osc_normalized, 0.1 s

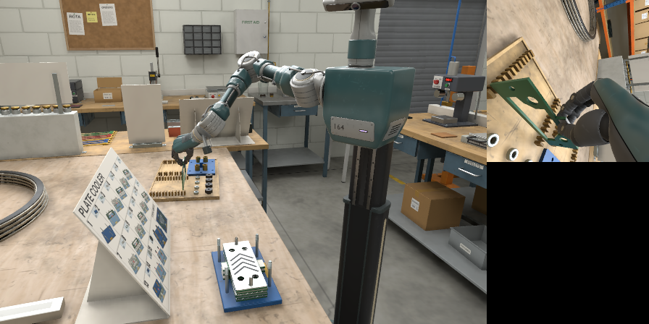R 272 -587 117, -30 -46 -84, 79 -61 5, 0, tips 15 41 125, 24 54 125, 7 55 125, -10 40 60, -21 40 55. Base. Camera 1009 478 545, -67 -67 -32, -71 71 0

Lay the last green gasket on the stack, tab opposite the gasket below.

[-0.003, 0.000, 0.126, 0.000, 0.000, 0.000, 1.00, 0.000, 0.000, 0.000, 0.000, 0.000, 0.000, 0.000, 0.000, 0.000, 0.000, 0.000, 0.000, 0.000, 0.000, 0.000, 0.000, 0.000, 0.000]
